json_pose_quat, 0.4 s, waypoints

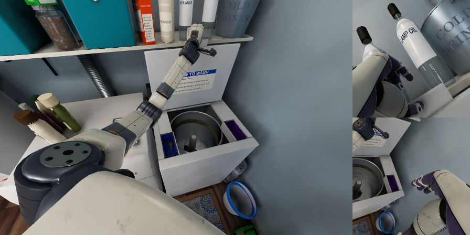R 308 50 1662, 0 0 -100, 100 0 0, 96, tips 15 -12 123, 21 106 124, 4 106 125, -13 107 122, -28 104 102. L 832 350 1472, 87 28 -40, -38 -12 -92, 24, tips 15 -21 124, 15 -78 125, 6 -43 75, -10 -40 66, -22 -39 60. Base. Head 33 47. Camera 116 42 1646, 57 37 -73, 54 -84 0
{"right": {"position": [0.308, 0.050, 1.662], "rotation": [0.000, 0.707, 0.707, 0.001], "gripper": 0.096, "thumb": [0.015, -0.012, 0.123], "index": [0.021, 0.106, 0.124], "middle": [0.004, 0.106, 0.125], "ring": [-0.013, 0.107, 0.122], "little": [-0.028, 0.104, 0.102]}, "left": {"position": [0.832, 0.350, 1.472], "rotation": [0.442, -0.677, 0.493, -0.321], "gripper": 0.024, "thumb": [0.015, -0.021, 0.124], "index": [0.015, -0.078, 0.125], "middle": [0.006, -0.043, 0.075], "ring": [-0.010, -0.040, 0.066], "little": [-0.022, -0.039, 0.060]}, "base": [0.000, 0.000, 0.000], "head": [0.570, 0.822]}

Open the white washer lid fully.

{"right": {"position": [0.308, 0.051, 1.662], "rotation": [0.000, 0.707, 0.707, 0.000]}, "left": {"position": [0.865, 0.382, 1.471], "rotation": [0.454, -0.675, 0.484, -0.323], "gripper": 0.026, "thumb": [0.014, -0.020, 0.124], "index": [0.015, -0.078, 0.126], "ring": [-0.011, -0.040, 0.066], "little": [-0.021, -0.040, 0.060]}}
